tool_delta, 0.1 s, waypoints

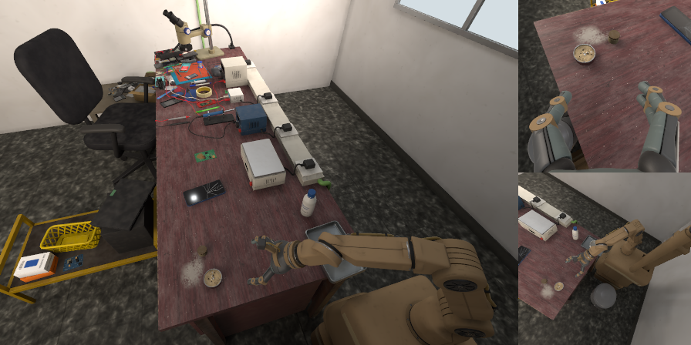R -5 634 259, -69 71 18, 14 -11 98, 88, tips 0 -52 122, 10 50 123, -10 51 123. Camera 715, 1 74 67, 100 -1 0

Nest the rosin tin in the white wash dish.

R559460573505513490501t500500500i500500500m500500500
